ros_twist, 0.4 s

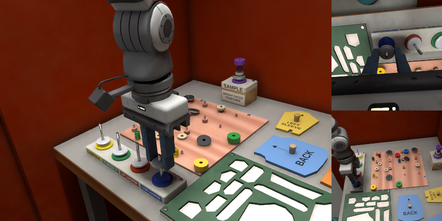R 416 -107 62, 0 0 -100, 52 85 0, 31. Base. Camera 7 -243 368, 86 25 -45, 23 -97 -9

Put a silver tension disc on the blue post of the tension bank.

twist: {linear: {x: -0.002, y: 0.000, z: -0.023}, angular: {x: 0.00, y: 0.00, z: 0.00}}
gripper: {position: 0.021}
cmd_vel: {linear: {x: 0.000, y: 0.000}, angular: {z: 0.000}}
